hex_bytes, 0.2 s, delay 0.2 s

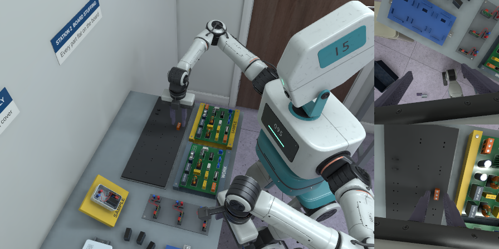R -35 1002 886, 0 100 0, 97 0 -26, 35. L 121 849 319, 0 100 0, -34 0 94, 128. Base. Camera 1040, 0 75 66, 100 0 0

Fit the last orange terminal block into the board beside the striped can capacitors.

8027FF846800800800BAA800800800800800800000800800800
